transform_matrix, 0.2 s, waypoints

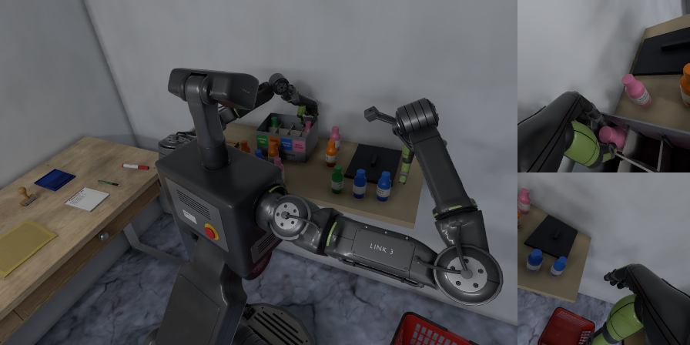R 363 -340 263, 1 0 -100, 100 0 1, 96, tips 15 -12 123, 21 106 124, 4 106 125, -13 107 122, -28 104 102. L 642 172 109, 4 -3 -100, -88 48 -5, 16, tips 15 -24 124, 15 -65 125, 7 -45 62, -10 -43 56, -22 -42 51. Base. Camera -358 -537 797, 55 58 -60, 66 -74 -10
right matrix: -0.003 1.000 0.009 0.363 1.000 0.003 0.004 -0.340 0.004 0.009 -1.000 0.263; gripper: 0.096; thumb: 0.015 -0.012 0.123; index: 0.021 0.106 0.124; middle: 0.004 0.106 0.125; ring: -0.013 0.107 0.122; little: -0.028 0.104 0.102
left matrix: -0.476 -0.879 0.037 0.642 -0.879 0.475 -0.031 0.172 0.010 -0.047 -0.999 0.109; gripper: 0.016; thumb: 0.015 -0.024 0.124; index: 0.015 -0.065 0.125; middle: 0.007 -0.045 0.062; ring: -0.010 -0.043 0.056; little: -0.022 -0.042 0.051
base: 0.000 0.000 0.000

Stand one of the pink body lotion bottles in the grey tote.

right matrix: -0.003 1.000 0.008 0.364 1.000 0.003 0.004 -0.340 0.004 0.009 -1.000 0.263
left matrix: -0.480 -0.876 0.033 0.641 -0.877 0.479 -0.034 0.170 0.014 -0.045 -0.999 0.128; gripper: 0.020; thumb: 0.016 -0.022 0.124; index: 0.015 -0.073 0.126; middle: 0.007 -0.045 0.063; ring: -0.010 -0.043 0.057; little: -0.021 -0.041 0.051
